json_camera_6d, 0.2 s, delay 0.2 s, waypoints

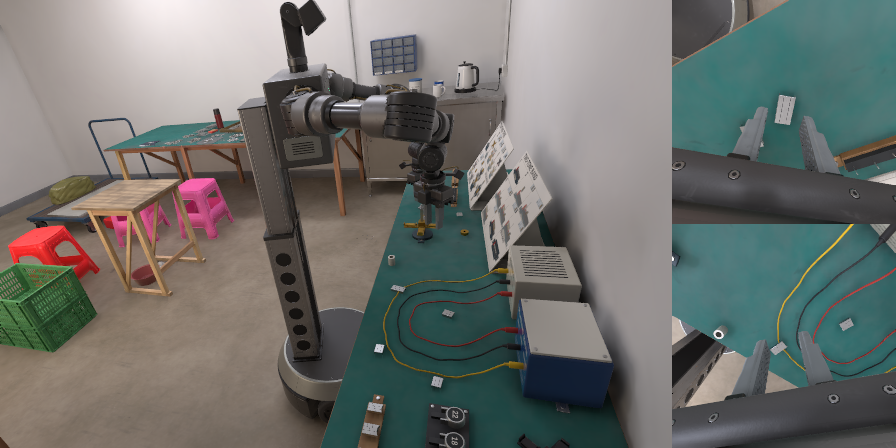R 291 -5 1143, 13 87 47, 54 33 -77, 33. L 370 -119 1673, 13 88 46, 81 -37 46, 37. Base. Camera 780, -13 -88 -46
{"right": {"position": [0.291, -0.005, 1.143], "rotation": [0.830, -0.358, 0.429, 0.542, 0.330, -0.773], "gripper": 0.033}, "left": {"position": [0.370, -0.119, 1.673], "rotation": [-0.576, -0.314, 0.755, 0.807, -0.367, 0.463], "gripper": 0.037}, "base": [0.000, 0.000, 0.000]}

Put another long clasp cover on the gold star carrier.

{"right": {"position": [0.291, -0.005, 1.143], "rotation": [0.829, -0.358, 0.429, 0.542, 0.330, -0.773], "gripper": 0.033}, "left": {"position": [0.377, -0.089, 1.690], "rotation": [-0.619, -0.288, 0.731, 0.774, -0.381, 0.505], "gripper": 0.037}, "base": [0.000, 0.000, 0.000]}
